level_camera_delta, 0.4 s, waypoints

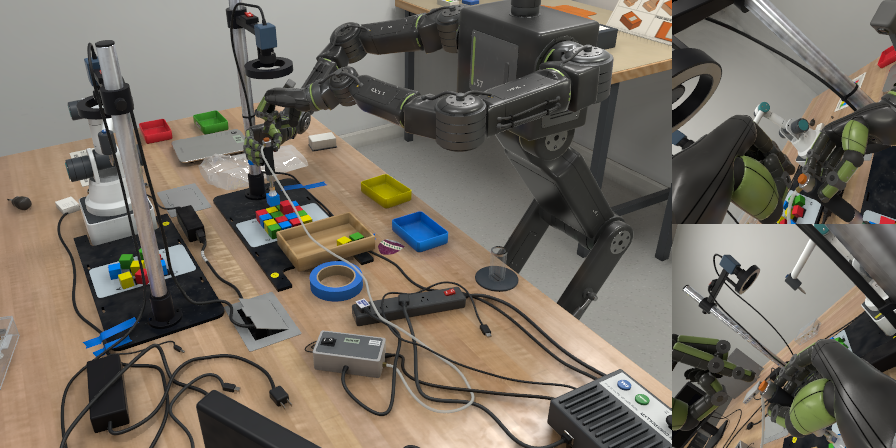R -191 647 1444, 23 2 -97, -97 -6 -23, 18, tips 15 28 124, 21 61 125, 4 60 125, -13 59 121, -28 57 109. L -184 596 1435, -56 83 1, 78 53 -35, 0, tips 21 -44 80, 18 -47 124, 6 -44 74, -10 -40 66, -22 -39 60. Base. Camera 846, -2 51 86, 100 5 0

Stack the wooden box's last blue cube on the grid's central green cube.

R501508500500500500485t500515496i500495499m500494497r501499500l500501500 L501511500t500500500i499500500m500500500r500500500l501501501 B500500500
